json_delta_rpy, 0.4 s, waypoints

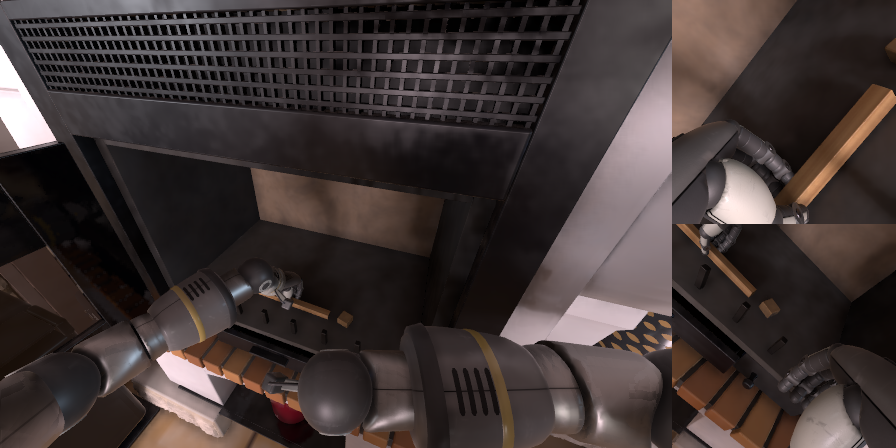R 533 89 733, -14 0 -99, 99 0 -14, 58, tips 12 4 104, 18 75 105, 3 74 105, -11 74 103, -23 76 91. L 750 309 631, 1 7 -100, -98 18 0, 12, tips 13 -27 104, 17 -52 105, 3 -50 105, -10 -48 102, -23 -48 92. Camera 342 31 1206, 77 29 -56, 35 -94 0

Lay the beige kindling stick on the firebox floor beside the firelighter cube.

{"right": {"position": {"x": -0.1, "y": 0.0, "z": -0.1}, "grip": 0.71, "thumb": {"thumb_x": 0.5, "thumb_y": 0.6, "thumb_z": -0.6}, "index": {"index_x": 0.0, "index_y": 0.2, "index_z": 0.0}, "middle": {"middle_x": 0.0, "middle_y": -0.1, "middle_z": 0.0}, "ring": {"ring_x": 0.0, "ring_y": 0.2, "ring_z": 0.0}, "little": {"little_x": 0.1, "little_y": 0.2, "little_z": 0.0}}, "left": {"position": {"x": -0.4, "y": 1.0, "z": -4.0}, "rotation": {"roll": 0.1, "pitch": 0.0, "yaw": 0.0}, "grip": 0.00, "thumb": {"thumb_x": -1.0, "thumb_y": -5.5, "thumb_z": -1.5}, "index": {"index_x": 0.0, "index_y": 3.6, "index_z": -0.5}, "middle": {"middle_x": 0.0, "middle_y": 2.0, "middle_z": -0.5}, "ring": {"ring_x": 0.0, "ring_y": 1.5, "ring_z": -0.5}, "little": {"little_x": -0.1, "little_y": -0.7, "little_z": 0.0}}}
